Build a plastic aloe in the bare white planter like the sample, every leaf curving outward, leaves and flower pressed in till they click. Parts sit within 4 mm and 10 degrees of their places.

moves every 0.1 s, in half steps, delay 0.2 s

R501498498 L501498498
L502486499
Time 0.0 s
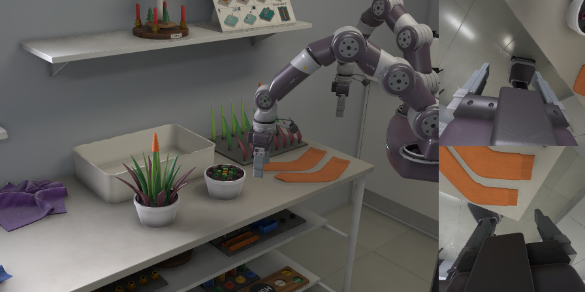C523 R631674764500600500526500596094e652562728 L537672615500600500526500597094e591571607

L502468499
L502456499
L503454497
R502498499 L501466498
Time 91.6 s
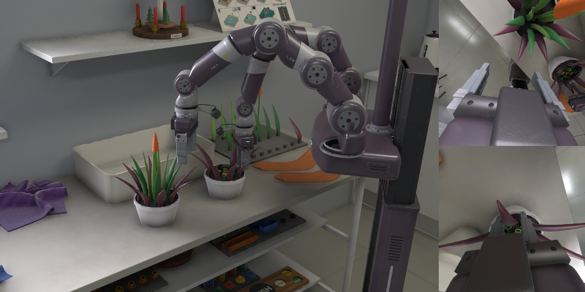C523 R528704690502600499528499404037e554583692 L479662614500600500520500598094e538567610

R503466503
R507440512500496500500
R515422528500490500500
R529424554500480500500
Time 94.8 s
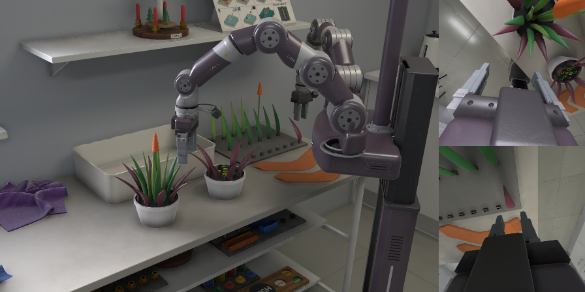C523 R597699810500600500578501563037e604590765 L479662615500600500520500598094e538567610

hold
R500498494
hold
hold
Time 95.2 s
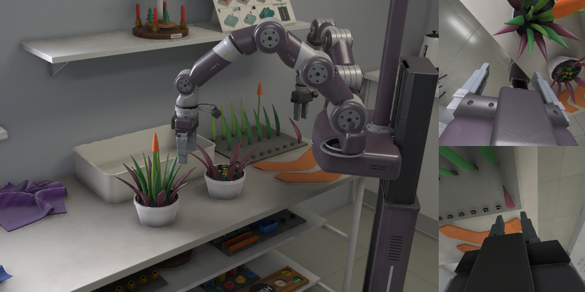C523 R597699810500600500578500562037e604590765 L480662615500600500520500598094e538567610

hold
R503510497
R501526496
R500548497
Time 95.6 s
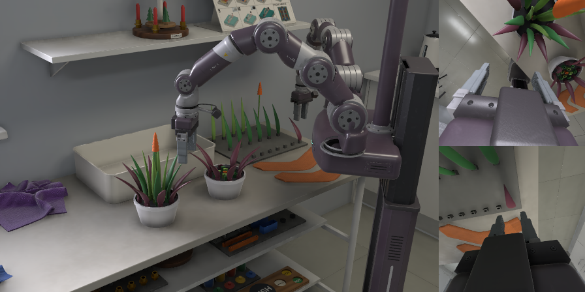C523 R597700810500600500578500562037e604590765 L480662615500600500520500598094e538567610

R499566499
R500572497
R501566496
R503544497
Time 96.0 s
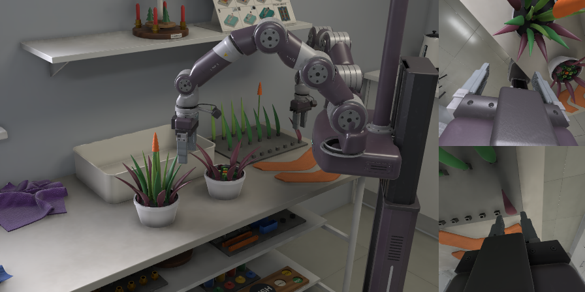C523 R597713810500600499578501562037e603601769 L479662615500600500520500598094e538567610

R503522497
R501506499
hold
hold
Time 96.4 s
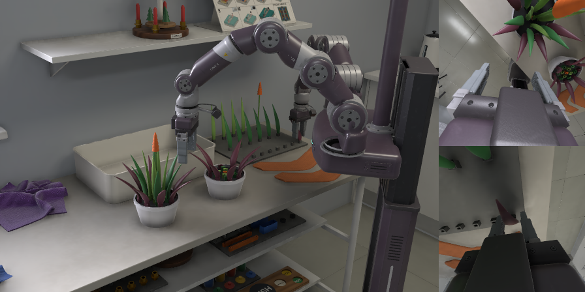C523 R597720810500600499578501562037e603607770 L480662615500600500520500598094e538567610

R501498499501500499463
hold
hold
hold
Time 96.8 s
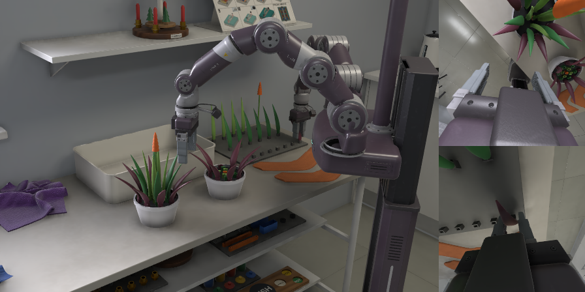C523 R597720810500600500578500562024e603607770 L480662615500600500520500598094e538567610

hold
R500490497501500501500
R500482497503500503500
R501464499
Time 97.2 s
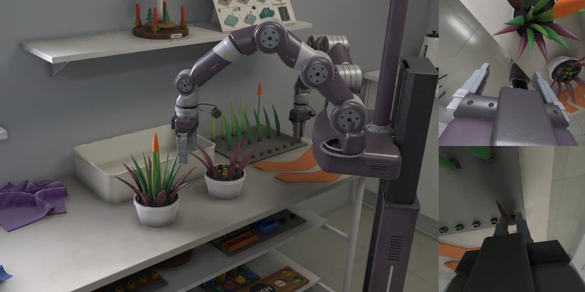C523 R597720810500600501578500562021e603606770 L480662615500600500520500598094e538567610

R501452499
R503460497
R501476499
R501490499
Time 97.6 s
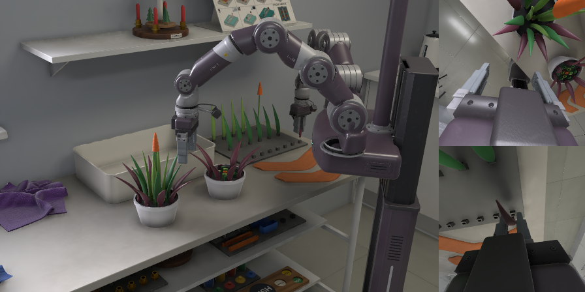C523 R597712810499600502578500562021e603599768 L480662615500600500520500598094e538567610

hold
hold
hold
R500482494
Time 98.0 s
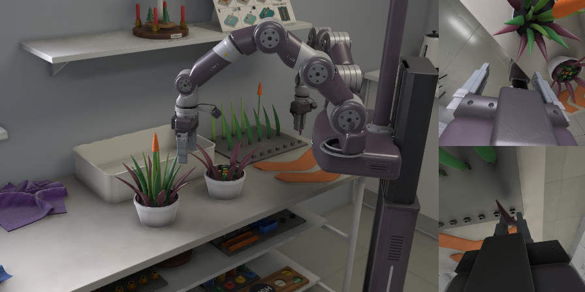C523 R597711810499600501578500562021e603598768 L479662615500600500520500598094e538567610

R494468489
R472458471
R450456448500502500500
R431458430499506501500
